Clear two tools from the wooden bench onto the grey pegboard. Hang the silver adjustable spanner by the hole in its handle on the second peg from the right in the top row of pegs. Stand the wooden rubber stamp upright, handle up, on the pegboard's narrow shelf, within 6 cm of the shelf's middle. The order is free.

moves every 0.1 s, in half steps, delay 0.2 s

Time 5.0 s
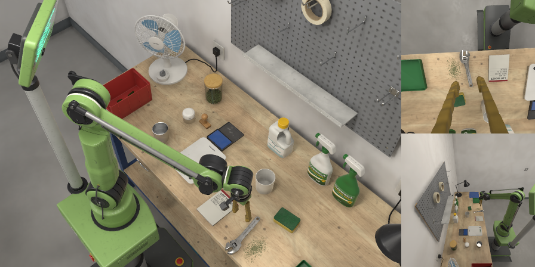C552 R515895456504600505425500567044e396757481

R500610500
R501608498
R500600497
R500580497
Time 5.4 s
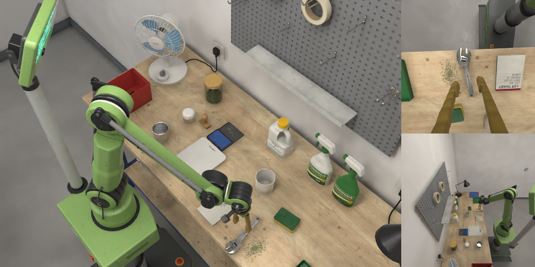C552 R515918456505600505425500566044e414761476

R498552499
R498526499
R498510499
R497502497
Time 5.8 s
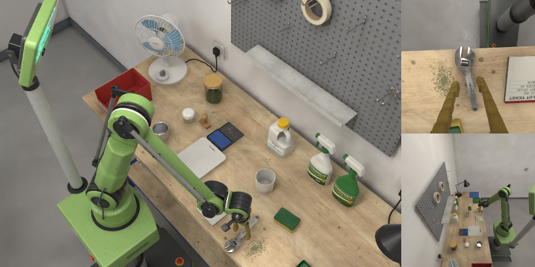C552 R515931456505600505425500566044e425765473

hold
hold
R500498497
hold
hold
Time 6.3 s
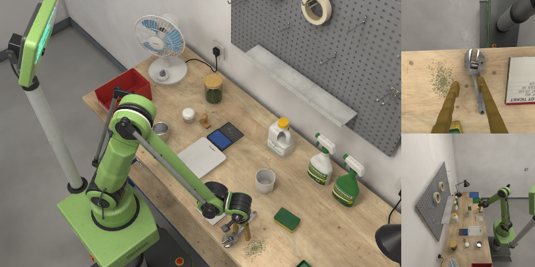C552 R515932456505600505425500566044e427765473

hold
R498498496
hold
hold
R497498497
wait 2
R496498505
